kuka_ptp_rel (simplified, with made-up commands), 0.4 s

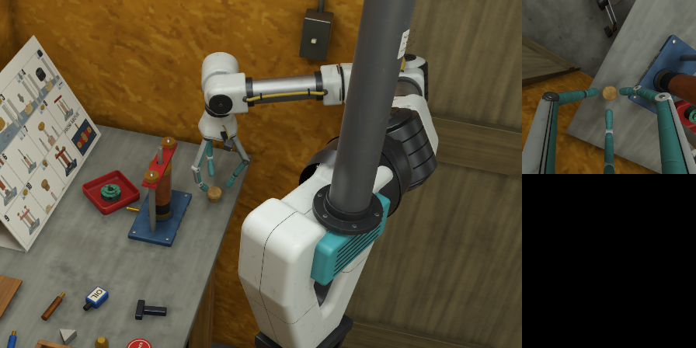R joints 53 62 -70 107 70 -81 15, 512 -365 881, 0 0 -100, 88 47 0, 47, tips 0 -30 199, 26 15 199, -26 15 200. Torso joints 466. Base. Camera -365 636 2078, 45 -60 -66, -76 -65 8

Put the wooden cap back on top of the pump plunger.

PTP_REL {A1 -0.07, A2 -0.14, A3 -0.02, A4 -0.21, A5 -0.08, A6 0.09, A7 -0.06}
GRIP(47.5)
